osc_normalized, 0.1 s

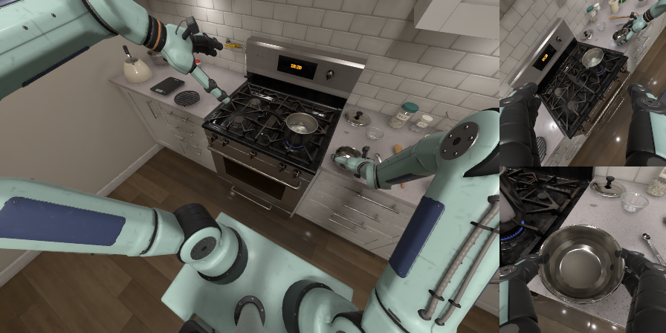R 720 -139 49, 75 21 -63, 27 -96 0, 113, tips 0 -70 177, 15 67 178, -15 64 178. L 451 380 453, 71 -31 -64, -65 -63 -42, 152, tips 0 92 177, 15 -91 178, -15 -91 178. Camera 33 36 706, 50 29 -82, 50 -87 0

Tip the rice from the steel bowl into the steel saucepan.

[-0.002, 0.000, -0.009, 0.000, 0.000, 0.000, -0.29, 0.000, 0.000, 0.000, 0.000, 0.000, 0.000, 0.000, 0.000, 0.000, 0.000, 0.000, 0.000, 0.000, 0.000, 0.000, -1.00, 0.000, 0.000, 0.000, 0.000, 0.000, 0.000, 0.000, 0.000, 0.000]
